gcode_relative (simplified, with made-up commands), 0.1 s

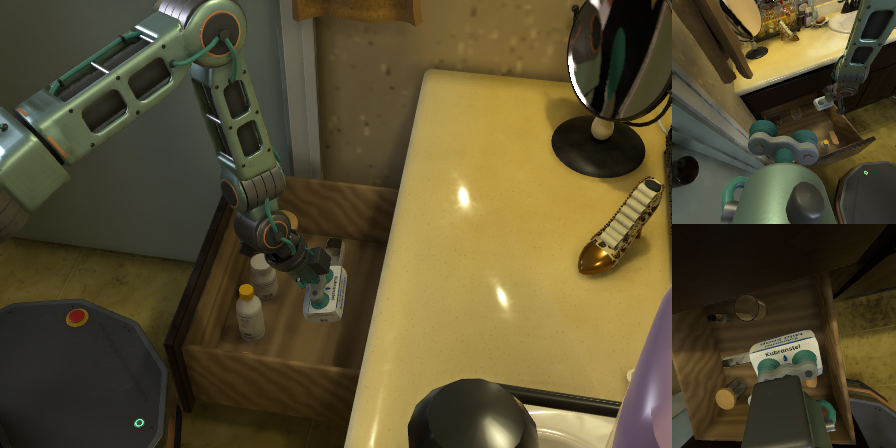R 506 -322 604, 42 -23 -88, -67 -74 -12, 0. L 487 61 965, 46 -71 -52, -88 -30 -38, 40. Camera 23 -1140 1803, 36 57 -74, 83 -55 -3

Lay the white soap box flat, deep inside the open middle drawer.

T2 G91 G1 X-0.1 Y-0.8 Z-0.6
